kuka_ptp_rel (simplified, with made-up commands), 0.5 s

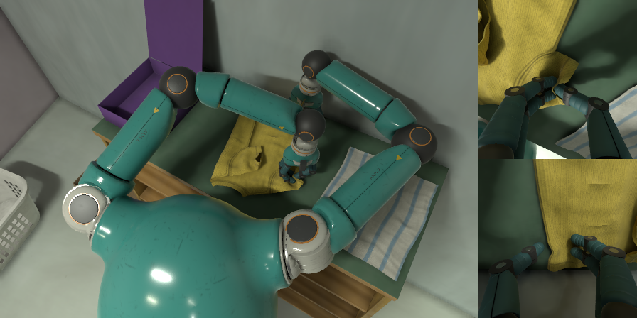R joints 115 72 -68 101 100 -90 -22, 542 -189 872, 5 10 -99, 19 98 11, 41, tips 0 -29 145, 12 28 146, -12 28 146. L joints 152 9 -92 81 -60 78 18, 344 -196 865, 2 7 -100, 19 -98 -6, 0, tips 0 4 141, 12 -8 145, -12 -7 144. Torso joints 323. Base. Camera -194 -193 1758, 53 15 -83, 19 -98 -6

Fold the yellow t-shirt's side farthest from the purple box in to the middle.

R: PTP_REL {A1 -0.67, A2 -0.31, A3 -0.19, A4 0.02, A5 -0.58, A6 0.62, A7 0.06}
R: GRIP(40.7)
L: PTP_REL {A1 -0.05, A2 -0.01, A3 -0.02, A4 -0.09, A5 0.00, A6 0.02, A7 -0.09}
